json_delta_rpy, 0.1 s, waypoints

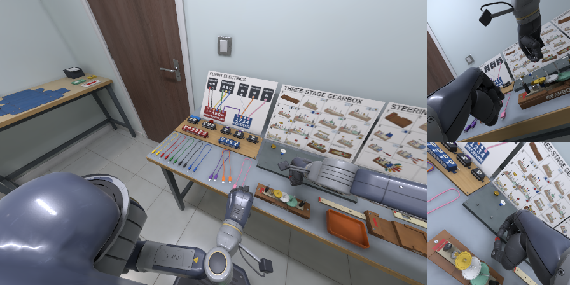R 502 -109 85, 3 0 -100, 99 16 3, 2, tips 17 34 107, 19 56 108, 6 45 64, -10 42 58, -22 41 52. L 373 18 70, 76 -7 -65, -65 -9 -75, 0, tips 21 -44 80, 18 -48 125, 6 -43 74, -10 -40 66, -22 -38 60. Base. Camera 106 34 573, 64 31 -70, 43 -90 0

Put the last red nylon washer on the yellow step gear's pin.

{"right": {"position": {"x": -49.6, "y": 22.1, "z": -1.5}, "rotation": {"roll": -0.2, "pitch": 0.2, "yaw": -0.1}, "grip": 0.01, "thumb": {"thumb_x": 0.8, "thumb_y": 3.7, "thumb_z": -2.3}, "index": {"index_x": 0.7, "index_y": -3.4, "index_z": -1.8}, "middle": {"middle_x": 0.0, "middle_y": -0.5, "middle_z": 0.7}, "ring": {"ring_x": -0.1, "ring_y": 0.1, "ring_z": 0.0}, "little": {"little_x": 0.4, "little_y": -0.4, "little_z": 0.8}}, "left": {"position": {"x": 0.1, "y": 0.2, "z": -0.1}, "rotation": {"roll": 0.2, "pitch": 0.2, "yaw": -0.1}, "thumb": {"thumb_x": 0.6, "thumb_y": -0.5, "thumb_z": 0.7}, "index": {"index_x": -0.7, "index_y": -1.0, "index_z": 0.5}, "middle": {"middle_x": -0.2, "middle_y": 0.2, "middle_z": 0.6}, "ring": {"ring_x": -0.1, "ring_y": -0.2, "ring_z": -0.2}, "little": {"little_x": -0.1, "little_y": -0.3, "little_z": 0.5}}, "base": {"forward": -0.1, "left": -0.3, "turn_left": 0.0}}
